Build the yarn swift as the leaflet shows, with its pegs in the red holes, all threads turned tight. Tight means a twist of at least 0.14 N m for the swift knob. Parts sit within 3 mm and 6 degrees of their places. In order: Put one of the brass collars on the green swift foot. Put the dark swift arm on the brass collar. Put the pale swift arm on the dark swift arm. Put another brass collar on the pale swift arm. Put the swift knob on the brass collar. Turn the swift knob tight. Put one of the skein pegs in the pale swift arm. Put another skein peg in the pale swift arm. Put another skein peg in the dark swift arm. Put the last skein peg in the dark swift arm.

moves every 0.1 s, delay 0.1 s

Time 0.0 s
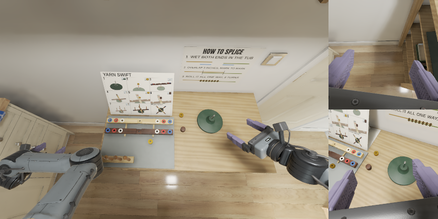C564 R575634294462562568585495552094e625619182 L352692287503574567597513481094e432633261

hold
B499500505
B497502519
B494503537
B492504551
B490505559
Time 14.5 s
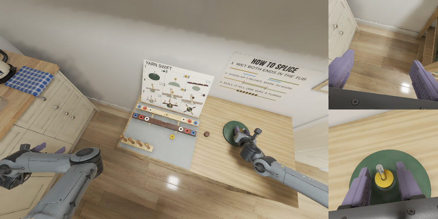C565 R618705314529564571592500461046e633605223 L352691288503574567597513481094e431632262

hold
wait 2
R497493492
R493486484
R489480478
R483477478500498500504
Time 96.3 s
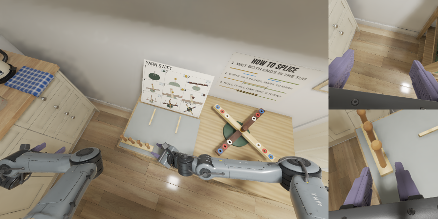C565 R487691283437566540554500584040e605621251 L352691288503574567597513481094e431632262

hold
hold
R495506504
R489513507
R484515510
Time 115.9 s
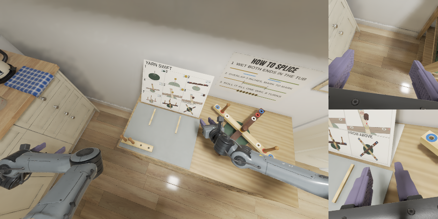C565 R555687322487562577599500517039e627608236 L352691288503574567597513481094e431632261

R442504484501485501500
R442505482500484501500
R441503481500482500500
R441503481500481500500
R441502481500481501500
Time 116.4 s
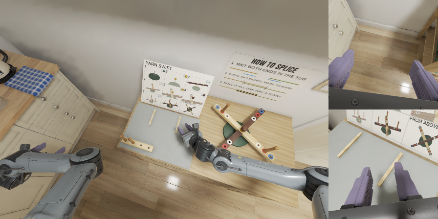C565 R523689313465562570589500545039e617616244 L352691288503574567597513481094e431632262

R442502481500481501500e476508519
R442503481501482500500e473508520
R443503482501483500500
R442504481500484500500
R443505482499485500500
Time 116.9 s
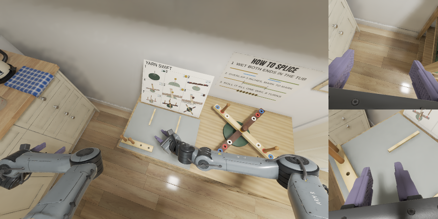C565 R490690303442560555568499573039e602621253 L352691288503574567597513481094e431632261

R446505483500486501500
R453504485500487501500
R465503489500490500500
R477502493500494500500
R489502496
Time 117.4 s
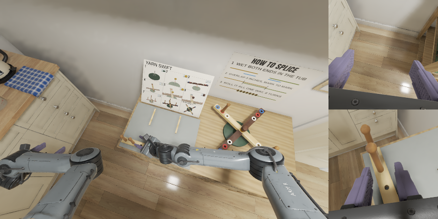C565 R463693295430560539548500588039e584625260 L352691288503574567597513481094e431632261

hold
R500500500
hold
R499501501
R494507503
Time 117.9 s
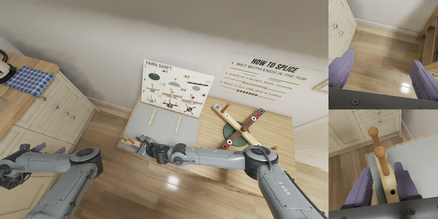C565 R459693294429560537546500589039e581626261 L352691288503574567597513481094e431632261

R488513506
R483514508
R481513510
R482511509
R485509507
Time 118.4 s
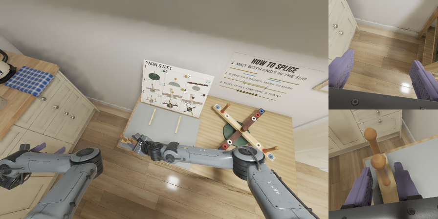C565 R452700298429560537546500589039e572628261 L352691288503574567597513481094e431632261

R492505504
R498501502
hold
hold
R500500500500500500462
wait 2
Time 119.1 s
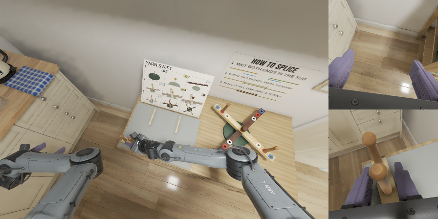C565 R449702299429560537546500589039e567629261 L352691288503574567597513481094e431632261

hold
hold
hold
R500498500
R500489500
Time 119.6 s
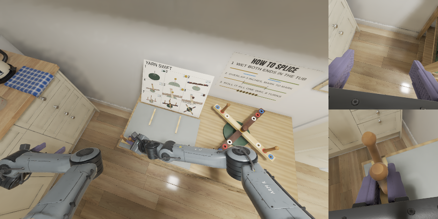C565 R449702299429560537546500589018e567629261 L352691288503574567597513481094e431632261

R501478500
R506470502500501500500
R515467504500503500500
R534478507500507500500
R551490511500511500500
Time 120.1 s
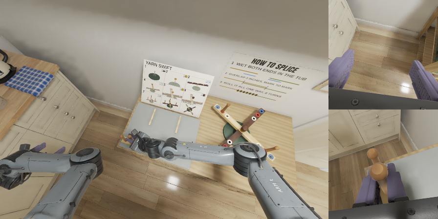C565 R452689300430560539548500588018e574625264 L352691288503574567597513481094e431632261

R559496513500513500500
R559496514500514500500
R559496514500515500500
R559496514500516500500
R560496515500517500500
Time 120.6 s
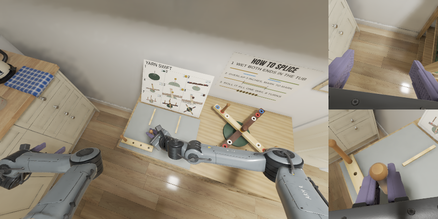C565 R483685307442560554568500573018e598621257 L352691288503574567597513481094e431632261

R560495516500518500500
R560494516500518500500
R560495515500518500500
R560495515501518500500
R560495515501518500500e522486485
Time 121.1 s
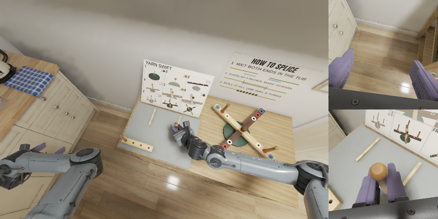C565 R517683315463561570589500546018e615616246 L352691288503574567597513481094e431632261

R561495514500518500500e521484487
R561495514500517500500
R560496513500516499500
R561496512500516499500
R561496512500515500500
